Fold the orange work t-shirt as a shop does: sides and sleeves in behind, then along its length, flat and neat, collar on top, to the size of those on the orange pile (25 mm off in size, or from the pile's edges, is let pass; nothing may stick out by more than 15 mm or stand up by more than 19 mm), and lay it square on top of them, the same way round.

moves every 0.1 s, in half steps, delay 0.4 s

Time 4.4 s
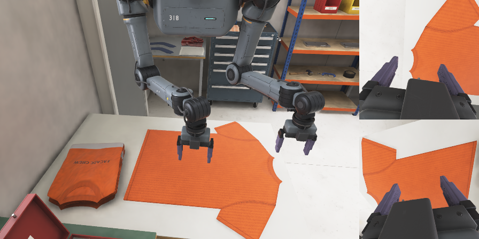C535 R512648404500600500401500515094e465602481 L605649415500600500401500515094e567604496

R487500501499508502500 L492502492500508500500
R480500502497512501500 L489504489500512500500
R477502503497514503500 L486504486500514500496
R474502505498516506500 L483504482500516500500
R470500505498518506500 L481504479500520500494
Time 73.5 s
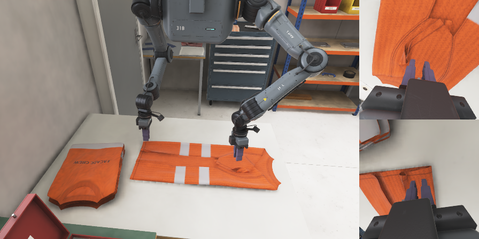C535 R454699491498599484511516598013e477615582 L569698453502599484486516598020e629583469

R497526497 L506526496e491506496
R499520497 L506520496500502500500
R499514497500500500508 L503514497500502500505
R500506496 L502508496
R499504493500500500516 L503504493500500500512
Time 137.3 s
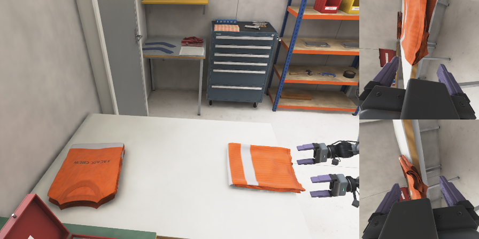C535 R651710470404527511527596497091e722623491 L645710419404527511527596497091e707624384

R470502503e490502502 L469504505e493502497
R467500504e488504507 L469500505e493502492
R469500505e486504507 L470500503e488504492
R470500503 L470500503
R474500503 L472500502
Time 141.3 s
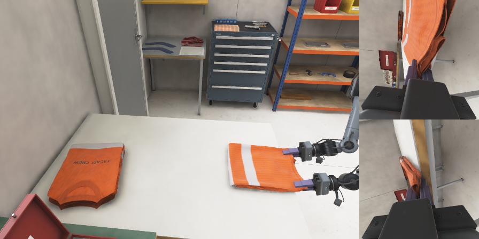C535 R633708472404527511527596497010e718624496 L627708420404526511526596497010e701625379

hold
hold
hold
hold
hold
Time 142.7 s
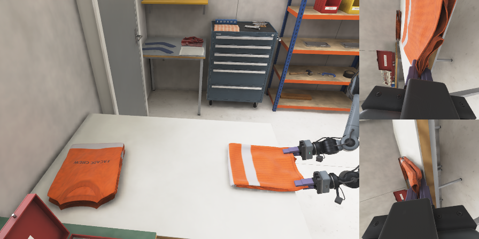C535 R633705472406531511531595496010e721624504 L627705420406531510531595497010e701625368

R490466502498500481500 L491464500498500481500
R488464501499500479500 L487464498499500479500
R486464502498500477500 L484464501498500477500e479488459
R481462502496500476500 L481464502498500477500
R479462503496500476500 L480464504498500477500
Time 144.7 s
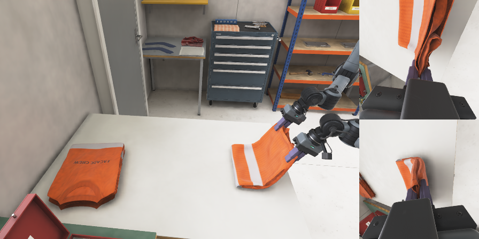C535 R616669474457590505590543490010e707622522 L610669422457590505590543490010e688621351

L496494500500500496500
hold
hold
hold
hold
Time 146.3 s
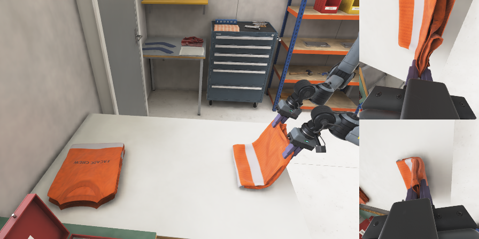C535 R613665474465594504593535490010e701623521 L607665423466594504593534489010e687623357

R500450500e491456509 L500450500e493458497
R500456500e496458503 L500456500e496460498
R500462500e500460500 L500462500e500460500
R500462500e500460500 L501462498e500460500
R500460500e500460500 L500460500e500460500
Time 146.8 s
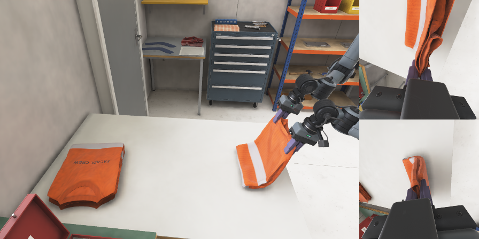C535 R613655474465594504593535490010e700613523 L607655423466594504593534489010e686614356

R500460500e500460500 L500460500e500460500
R502462501e500460500 L500462500e500460500
R500460500e498460499 L500460500e498460499
R500460500e498460499 L500460500e498460499
R500462500e501460498 L500462500e500460500
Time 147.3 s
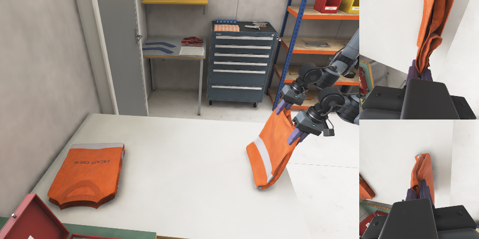C535 R613644474465594504593535490010e700602523 L607644423466594504593534489010e686602356

R500462500e501460498 L500462500e502460501
R500466500e504462495 L500466500e503460504
R500474500e512466488 L500476500e508464506
Re509482491 L502488501e505480504
R500498500 Le500496500
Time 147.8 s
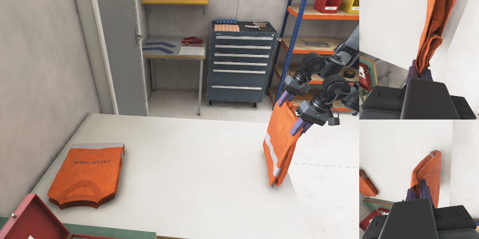C535 R613633474465594504593535490010e700591523 L608633423466594504593534489010e686591356

hold
L498498499
hold
hold
hold
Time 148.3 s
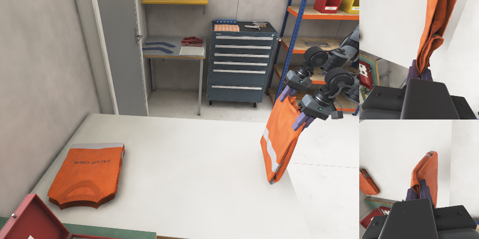C535 R613629474465594504593535490010e701587521 L608629423466594504593534489010e687587357

hold
hold
hold
hold
hold
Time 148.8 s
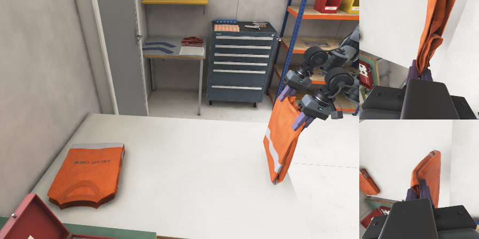C535 R613629474465594504593535490010e701587521 L607629423466594504593534489010e687587357

hold
hold
hold
hold
hold
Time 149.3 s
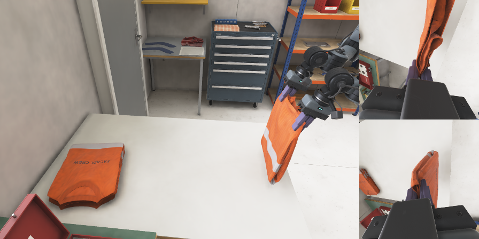C535 R613629474465594504593535490010e701587521 L607629423466594504593534489010e687587357

hold
hold
hold
hold
hold
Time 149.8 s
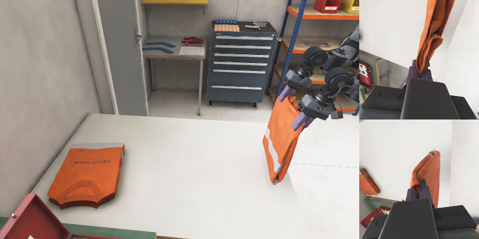C535 R613629474465594504593535490010e701587521 L607629423466594504593534489010e687587357

hold
hold
hold
hold
hold
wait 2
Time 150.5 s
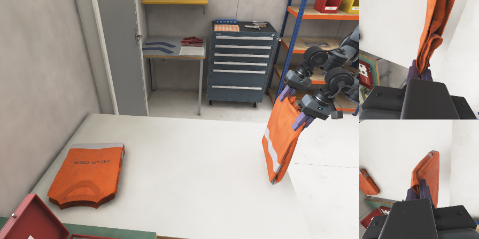C535 R613629474465594504593535490010e701587521 L607629423466594504593534489010e687587357

hold
hold
hold
hold
Le505498494
hold
Le510498494
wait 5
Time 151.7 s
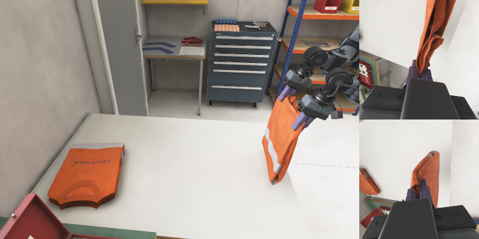C535 R613629474465594504593535490010e701587521 L607629423466594504593534489010e688586356

R503500504501498498500 L505500503501496498500e500500500
R503500508501496498500 L512500508501494498500e496500498
R504500511499492497500 L517500510498492499500e492498494
R504500511499490497500 L521500512498490499500
R504500515501488498500 L530502512501486498500
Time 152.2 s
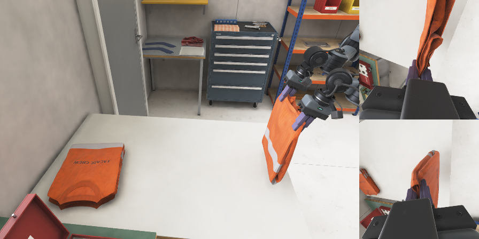C535 R613629474465594504593535490010e702587521 L608629423466594504593534490010e688586356

R506500520501486498500 L533502520502486496500
R508500521501484498500 L535500523500484496500
R508500521501482498500 L537500524500482496500
R506500525502482496500 L541500526502482496500
R508502526502482496500 L544502528502482496500
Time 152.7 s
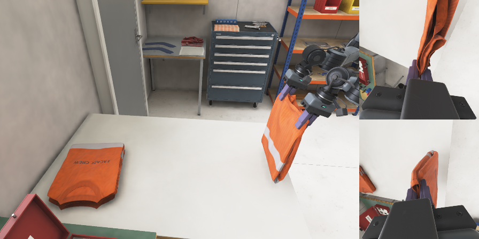C535 R614629478467594501594533499010e710588515 L613629426467594501594533499010e684585353

R508502526502480496500 L544502529501480498500
R509500524502478496500 L546500533502478496500
R508500526501478498500 L546500533500478496500
R509502524501480498500 L546502535500480496500
R509502522502480496500 L546502535502480496500
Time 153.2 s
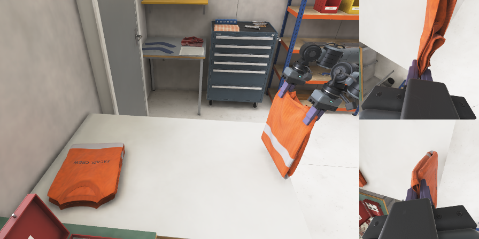C535 R617629484470595496594530515010e719588504 L625629433470595496594531516010e678585354

R509500522502480496500 L544500534502480496500
R508500519500482496500 L542500533502480496500
R508500517500482496500 L539500530499482497500
R508500517501482498500 L533500529499484497500
R508500515501486498500 L529500527502484496500
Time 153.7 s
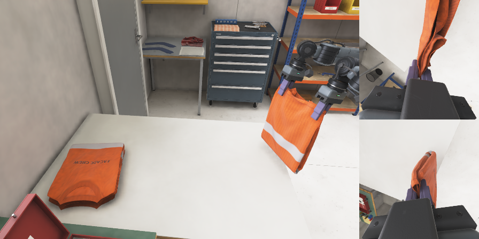C535 R619630491474596491590527534010e722587492 L637630443474596491590528534010e674586361

R508500511501488498500 L527502522501486498500
R505500509501488498500 L524500520501490498500
R505500509501492498500 L516500517501492498500
R504500506500494500500 L513500510501492498500
L506500505
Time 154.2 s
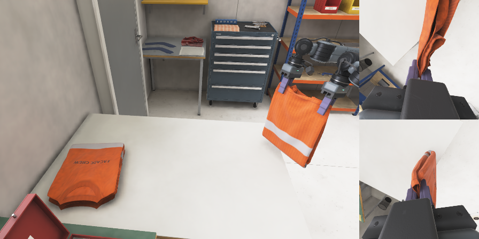C535 R621630495478597487584525548010e721587486 L647630451478597487584525549010e673587370

R500500500 L502500501
hold
hold
hold
hold
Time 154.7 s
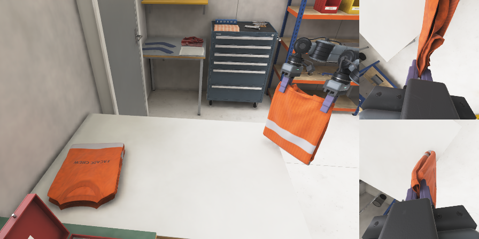C535 R622630497480597486581525553010e721586484 L651630454480597486581524554010e674587372

hold
hold
hold
hold
hold
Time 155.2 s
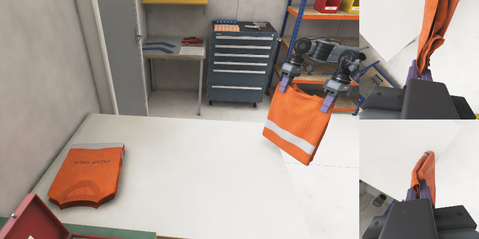C535 R622630497480597486581525553010e721586484 L651630454480597486581524554010e674587372

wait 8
Re499504517
hold
hold
hold
hold
B502499501
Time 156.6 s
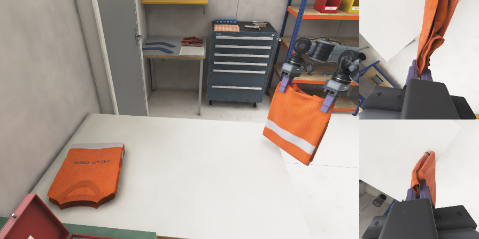C535 R622630497480597486581525553010e720587486 L651630454480597486581524554010e674587372

B504496503
B507493505
B510489508
B513486510
B516484512
B519481515
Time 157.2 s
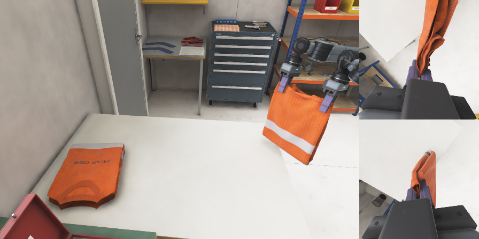C535 R621630498480597486581525554010e718587488 L649630455480597486580524554010e673587374

B522478517
B525475519
B527473521
B530470523
B532468524
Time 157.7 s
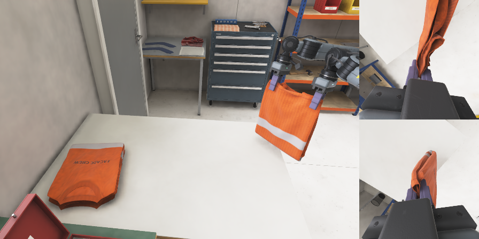C535 R609630504481597485578525558010e707587499 L640630462481597485577524558010e667587382

B534466526
B537464528
B539462530
B541459532
B543457533
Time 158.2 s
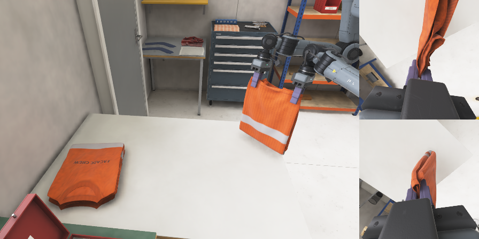C535 R587630513482597483572525564010e686587517 L622630474482597484572524565010e657587397

B545456534
B547455535
B548454536
B549452537
B550451538
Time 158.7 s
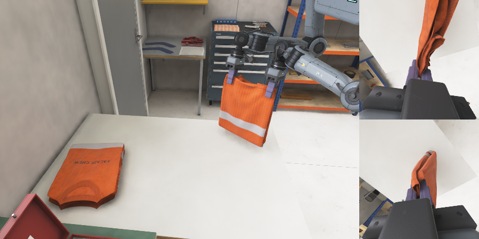C535 R557630522484597481564525573010e654587538 L596630488484597481563524574010e640587415

B551451538
B552450539
B552449540
B553449540
B553449539
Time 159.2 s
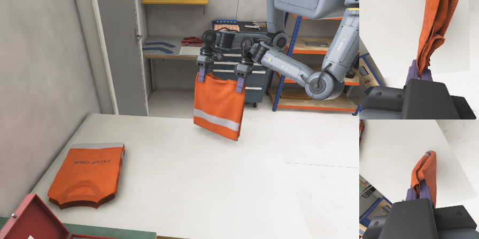C535 R521630527487597479553525581010e614587557 L564630499487597479552524582010e618587434

B553449540
B553449540
B552449540
B551450539
B551451538
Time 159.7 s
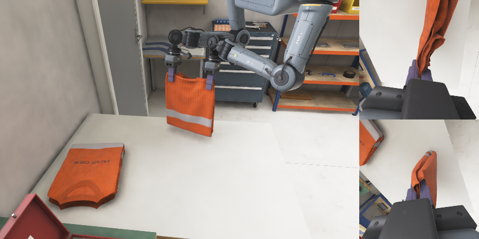C535 R481630527490597477539525589010e569587571 L528630506491597478538524589010e592587450

B550452537
B549453537
B547454536
B546455535
B544456534
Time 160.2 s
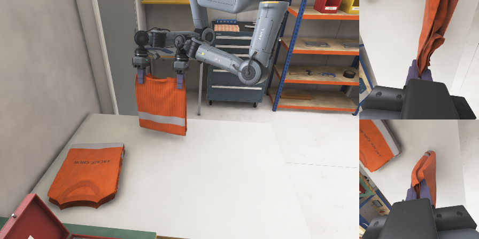C535 R443630521494597476525525594010e524587578 L493630508494597477525524594010e565587462

B543458532
B541460531
B538462529
B536464528
B534467526
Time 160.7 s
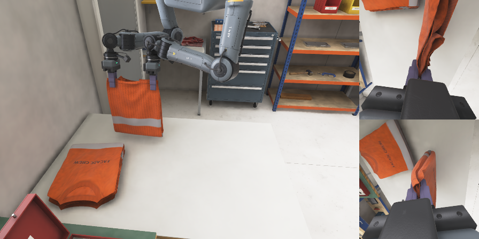C535 R411630511497597476513525596010e483587578 L462630504497597476512524596010e539587469

B532469524
B529471522
B526473520
B523476518
B521479516
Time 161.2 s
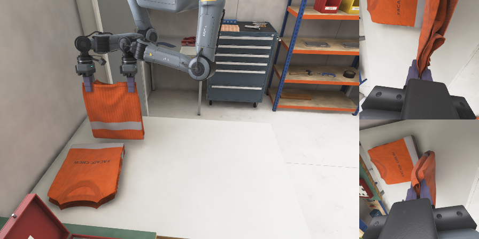C535 R386630500500597475502525597010e451587574 L438630499500597476502524597010e518587471

B518482514
B515485512
B512487510
B509490507
B506494505
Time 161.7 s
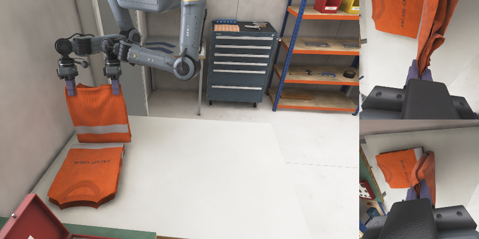C535 R371630491502597475496525597010e430587570 L422630494502597476495524597010e505587472

B503497502
hold
hold
hold
hold
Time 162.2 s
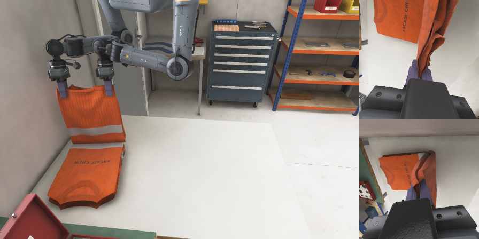C535 R366630488502597475493525597010e423587568 L417630492502597476492524597010e500587472

hold
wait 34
Re510498497
hold
R500500498 L502500496
R501500492 L501500492
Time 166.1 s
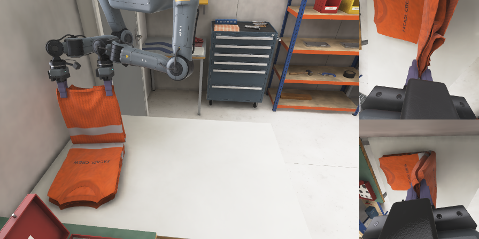C535 R366630488502597475493525597010e423587568 L417630492502597476493524597010e500587472

R503500486 L501500486
R501500484502502500500 L503500484502502500500
R501500480 L503500480
R502500476502500502500 L504500476
R504500472502500502500 L504500472500502500500
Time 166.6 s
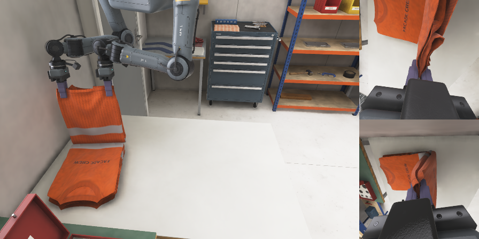C535 R366630487502597475493525597010e423587568 L417630491502597476492524597010e500587472

R502502472502502500500 L502502470502502502500
R502504468502502500500 L502504468502502502500
R504506466 L504504466502502500500
R502508466504500500500 L504506464502500500500
R502512464504500500500 L501512462504500500500
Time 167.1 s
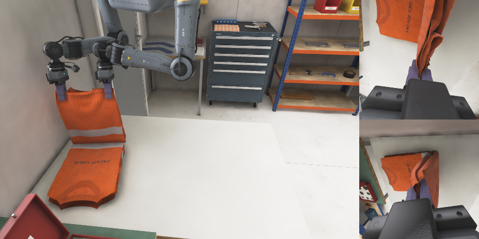C535 R367630481501597478495522597010e416589566 L418630484502597477495523597010e504587472

R501516462504500502500 L501518460504500500500
R501520462 L501520462504500502500
R499524462504500500500 L501522462
R504526464 L501526462502500500500
R502528466502498500500 L501530462504498500500
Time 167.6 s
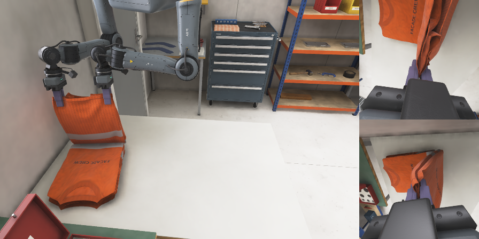C535 R367633471501598481496519598010e408589559 L419633474501598480496520598010e508588474

R502532468502498500500 L502532468
R502532468504500502500 L502532468502500502500
R502532466 L502534466502500500500
R500532468502500500500 L502534468504500500500
R502530470502500500500 L500530470
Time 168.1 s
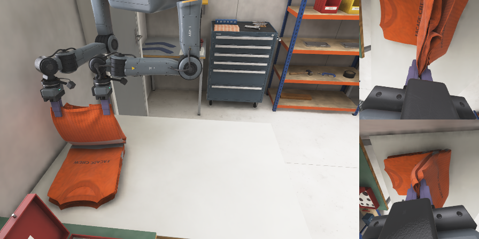C535 R368640461501599484495516599009e406588549 L419640464501599484495516599010e509588478

R500528472502500500500 L500528470502500502500
R502528472502500500500 L502528470502500500500
R500524474502500500500 L502526474502500500500
R500522476502498502500 L500522476502500500500
R500522478502498502500e486492477 L500522478502498500500
